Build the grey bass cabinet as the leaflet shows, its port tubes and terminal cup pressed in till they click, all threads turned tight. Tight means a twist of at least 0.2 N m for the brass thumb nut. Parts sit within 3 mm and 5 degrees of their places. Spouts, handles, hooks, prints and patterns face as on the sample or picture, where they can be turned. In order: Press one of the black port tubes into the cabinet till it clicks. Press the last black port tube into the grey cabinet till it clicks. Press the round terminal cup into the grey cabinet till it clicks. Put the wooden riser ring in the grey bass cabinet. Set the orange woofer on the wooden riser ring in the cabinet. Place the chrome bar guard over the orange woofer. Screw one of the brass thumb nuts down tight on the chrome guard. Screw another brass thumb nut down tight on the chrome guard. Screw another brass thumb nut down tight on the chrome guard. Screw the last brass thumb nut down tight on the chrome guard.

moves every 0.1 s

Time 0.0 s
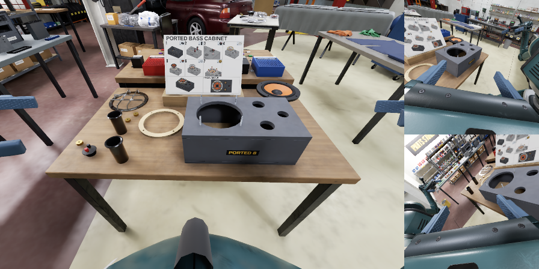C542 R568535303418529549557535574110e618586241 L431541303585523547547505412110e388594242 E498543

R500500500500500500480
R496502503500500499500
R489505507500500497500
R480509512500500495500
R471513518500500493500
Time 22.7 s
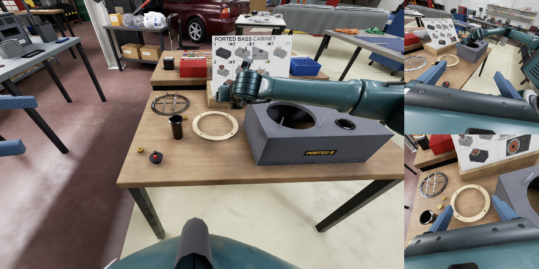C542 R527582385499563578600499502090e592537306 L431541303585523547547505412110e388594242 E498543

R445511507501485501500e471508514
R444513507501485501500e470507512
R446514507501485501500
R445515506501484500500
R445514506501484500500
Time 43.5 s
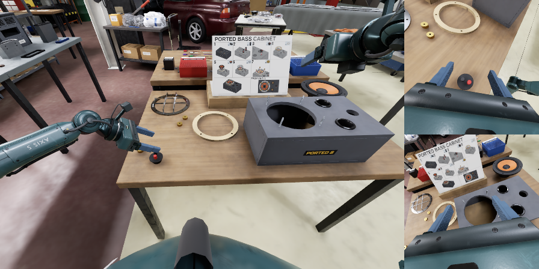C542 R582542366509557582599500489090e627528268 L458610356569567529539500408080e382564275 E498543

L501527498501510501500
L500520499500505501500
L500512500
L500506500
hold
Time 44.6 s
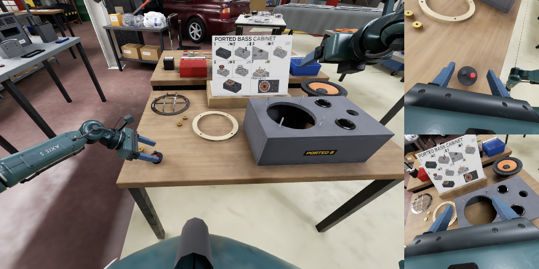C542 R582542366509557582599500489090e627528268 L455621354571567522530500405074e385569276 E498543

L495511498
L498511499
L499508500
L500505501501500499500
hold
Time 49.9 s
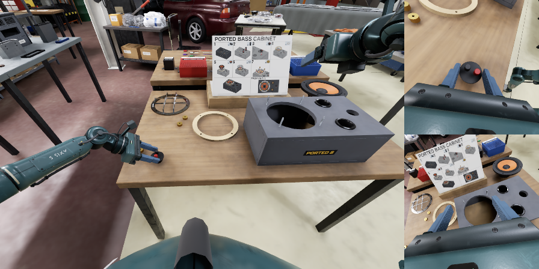C542 R582542366509557582599500489090e627528268 L456627356571567522530500405051e387572277 E498543

L500491500500499500490
L502481499500498500500
L509474499500494501500
L518471499500489501500
L524470498500485500500
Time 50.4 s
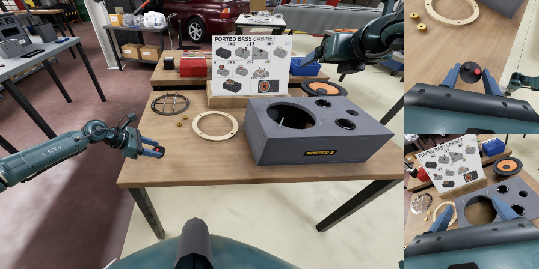C542 R582542366509557582599500489090e627528268 L460617355568567529539500408051e384567276 E498543

L526470498500482500500
L528470497499481500500
L528471497499482499500
L528471497499481499500
L527471498500481500500
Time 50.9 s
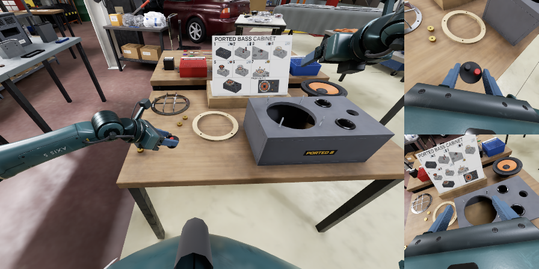C542 R582542366509557582599500489090e627528268 L473602354557567548564500424051e385561281 E498543

L526470499500481500500
L526471498500481500500
L526471497500481500500e531497528
L526470497500481500500e536493530
L526471496500481500500e539492529
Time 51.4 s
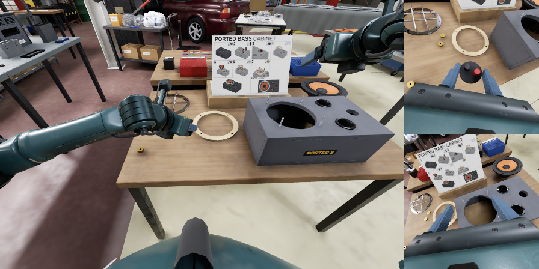C542 R582542366509557582599500489090e627528268 L490584353534567566589501454051e400560295 E498543

L525472496499482500500
L521476497499484500500
L517481497500488500500
L511487498500492500500
L506492499500495500500
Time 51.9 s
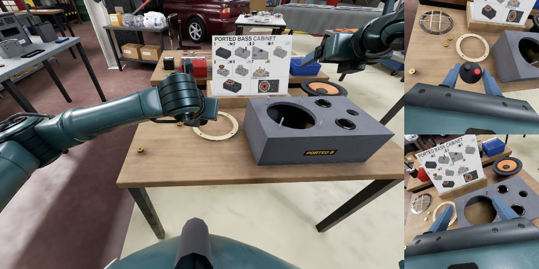C542 R582542366509557582599500489090e627528268 L500572351515567573598500479051e419555305 E498543

L502497499
hold
L500500500500500500500
hold
hold
B500498500
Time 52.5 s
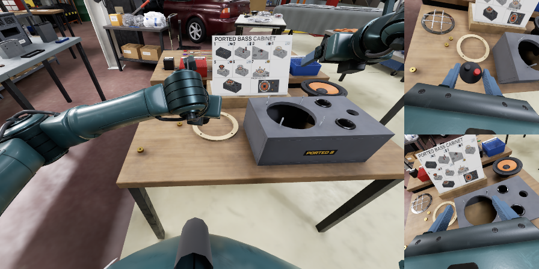C542 R582542366509557582599500489090e627528268 L501571351514567573598500481051e421554306 E498543

B501496500
B502494500
B502492500
B502489500
B503486500
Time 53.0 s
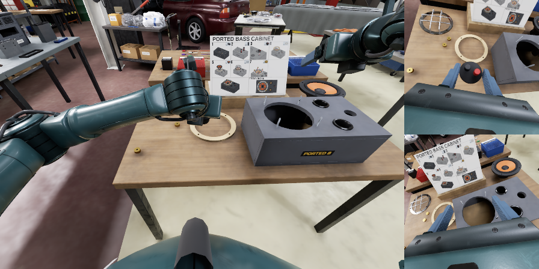C542 R582542366509557582599500489090e627528268 L501571351514567573598500481051e421554306 E498543

B504484500
B505482500
B505479500
B505477500
B506475500
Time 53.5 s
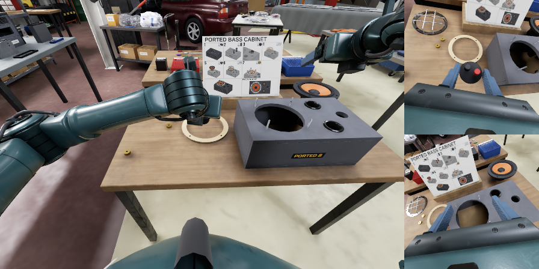C542 R582542366509557582599500489090e628528269 L501571351514567573598500481051e422554306 E498543

B507474500
B507472500
B507470500
B508468500
B508467500
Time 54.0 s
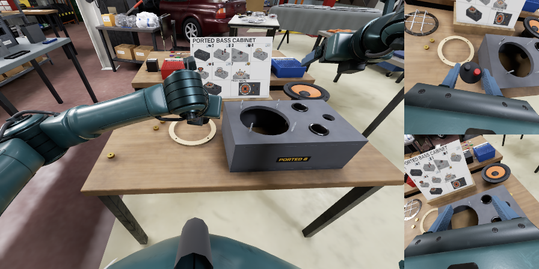C542 R582542366509557582599500489090e627528269 L501571351514567573598500481051e421554306 E498543

B508466500
B509464500
B509463500
B509462500
B509461500
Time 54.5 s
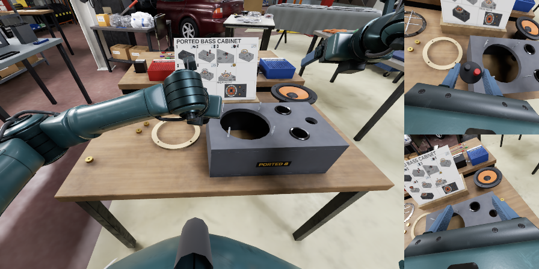C542 R582542366509557582599500489090e627528268 L501571351514567573598500481051e421554306 E498543

B510461500
B510461499
B509461499
B509460500
B510460500
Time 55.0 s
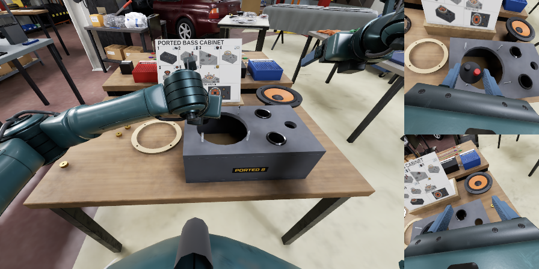C542 R582542366509557582599500489090e627528269 L501571351514567573598500481051e421554306 E498543

B510461500
B509461500
B509461500
B509463500
B509464500
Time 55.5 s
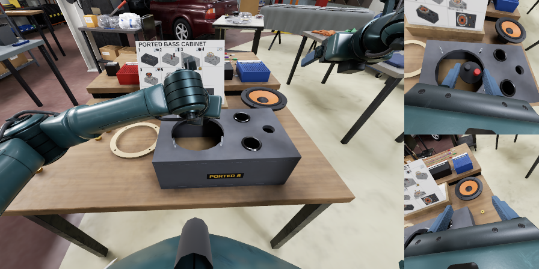C542 R582542366509557582599500489090e626528268 L501571351514567573598500481051e421554306 E498543

B509464500
B509465500
B508467500
B507468500
B507470500
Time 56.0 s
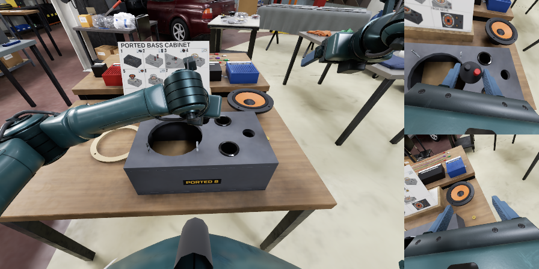C542 R582542366509557582599500489090e627528268 L501571351514567573598500481051e421554306 E498543

B507472500
B507474500
B506475500
B505477500
B505480500
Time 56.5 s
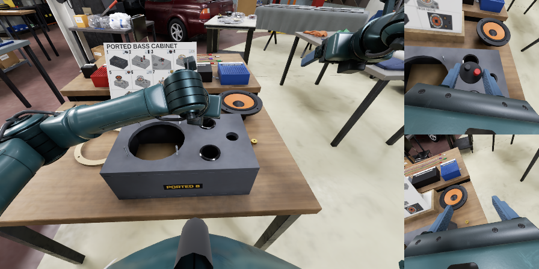C542 R582542366509557582599500489090e627528268 L501571351514567573598500481051e421554306 E498543

B505482500
B504484500
B503486500
B502489500
B502492500
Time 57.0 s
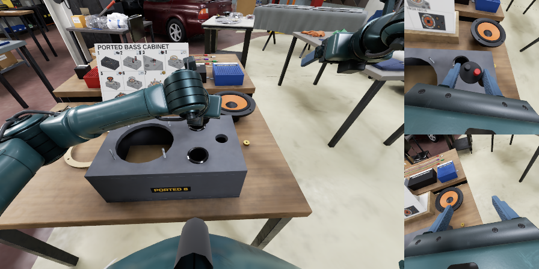C542 R582542366509557582599500489090e627528268 L501571351514567573598500481051e421554306 E498543

B502494500
B501496500
hold
hold
hold
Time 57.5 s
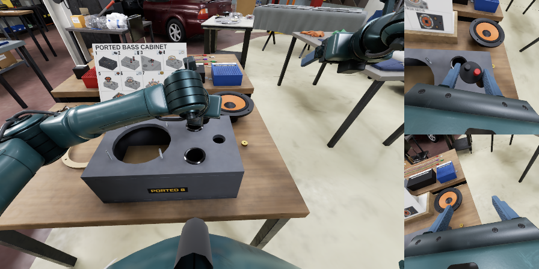C542 R582542366509557582599500489090e627528269 L501571351514567573598500481051e421554306 E498543

hold
hold
L504502499500497500500
L508505499500494500500
L515509498500490500500e524497506
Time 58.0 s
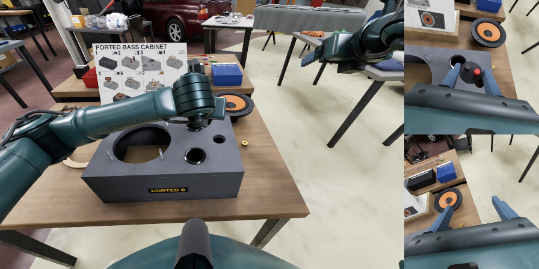C542 R582542366509557582599500489090e627528268 L503572351511567573599500485051e424555307 E498543

L519511497500487500500e532489508
L523512496500485500500e538484508
L523514496500484500500e541483506
L520517496500486500500e536486503
L515519497500490500500e528493500
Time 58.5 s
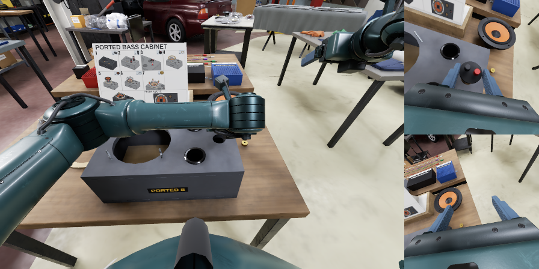C542 R582542366509557582599500489090e627528268 L514581349489567574599500514051e443548310 E498543

L508516499500495500500e513495500
L502512500500498500500e505498500
L500506500e501500500
Le499499500
hold
